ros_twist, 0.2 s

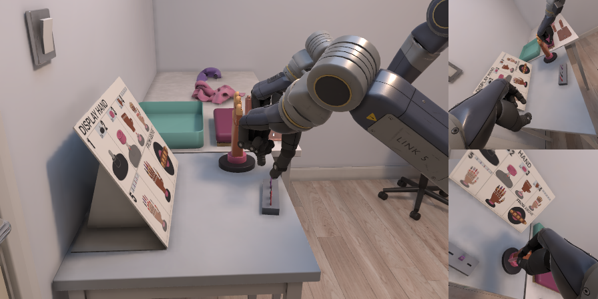R 503 -83 163, 14 -13 -98, 96 26 11, 0, tips 15 39 124, 17 50 125, 7 44 64, -10 42 57, -22 41 51. L 398 302 222, 15 -13 -98, -74 64 -20, 11, tips 15 -28 124, 15 -66 126, 6 -44 74, -10 -40 66, -21 -39 59. Base. Camera 273 883 494, 30 -87 -38, -94 -33 0

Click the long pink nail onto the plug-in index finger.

right_twist: {linear: {x: 0.100, y: -0.128, z: 0.157}, angular: {x: -0.01, y: 0.00, z: 0.14}}
right_gripper: {position: 0.001}
right_thumb: {thumb_x: 0.000, thumb_y: 0.000, thumb_z: 0.000}
right_index: {index_x: 0.000, index_y: 0.000, index_z: 0.000}
right_middle: {middle_x: 0.000, middle_y: 0.000, middle_z: 0.000}
right_ring: {ring_x: 0.000, ring_y: 0.000, ring_z: 0.000}
right_little: {little_x: 0.000, little_y: 0.000, little_z: 0.000}
left_twist: {linear: {x: 0.000, y: 0.000, z: 0.000}, angular: {x: 0.00, y: 0.00, z: 0.00}}
left_gripper: {position: 0.011}
left_thumb: {thumb_x: 0.000, thumb_y: 0.000, thumb_z: 0.000}
left_index: {index_x: 0.000, index_y: 0.000, index_z: 0.000}
left_middle: {middle_x: 0.000, middle_y: 0.000, middle_z: 0.000}
left_ring: {ring_x: 0.000, ring_y: 0.000, ring_z: 0.000}
left_little: {little_x: 0.000, little_y: 0.000, little_z: 0.000}
cmd_vel: {linear: {x: 0.000, y: 0.000}, angular: {z: 0.00}}
